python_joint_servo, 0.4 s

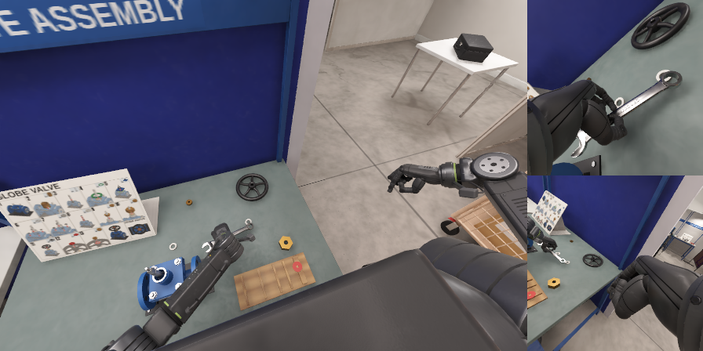R joints -48 51 52 100 111 -71 -42, 301 -480 320, 0 40 -92, 93 34 14, 0, tips 18 37 67, 15 40 104, 5 37 63, -9 33 55, -19 32 50. L joints 10 9 -54 81 -24 -66 75, 420 27 46, 2 1 -100, -98 -21 -2, 6, tips 16 -26 91, 15 -51 92, 6 -38 53, -8 -36 47, -18 -35 43. Torso joints 941. Base. Head -18 53. Camera 123 -26 803, 57 -19 -80, -31 -95 0
right.servo_j([-0.844, 0.890, 0.908, 1.747, 1.943, -1.240, -0.736])
right.gripper.move(0.000)
right.move_thumb(0.018, 0.037, 0.067)
right.move_index(0.015, 0.040, 0.104)
right.move_middle(0.005, 0.037, 0.063)
right.move_ring(-0.009, 0.033, 0.055)
right.move_little(-0.019, 0.032, 0.050)
left.servo_j([0.168, 0.159, -0.951, 1.416, -0.416, -1.148, 1.312])
left.gripper.move(0.006)
left.move_thumb(0.016, -0.026, 0.091)
left.move_index(0.015, -0.051, 0.092)
left.move_middle(0.006, -0.038, 0.053)
left.move_ring(-0.008, -0.036, 0.047)
left.move_little(-0.018, -0.035, 0.043)
torso.move(0.941)
base.move(0.000, 0.000, 0.000)
head.move(-0.317, 0.924)

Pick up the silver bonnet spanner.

right.servo_j([-0.843, 0.890, 0.906, 1.746, 1.943, -1.238, -0.736])
right.move_thumb(0.018, 0.037, 0.068)
right.move_index(0.015, 0.039, 0.105)
right.move_little(-0.019, 0.032, 0.051)
left.servo_j([0.065, 0.181, -0.996, 1.427, -0.524, -1.151, 1.449])
left.gripper.move(0.000)
left.move_thumb(0.017, -0.032, 0.088)
left.move_index(0.016, -0.046, 0.090)
left.move_middle(0.006, -0.037, 0.053)
left.move_little(-0.018, -0.035, 0.044)
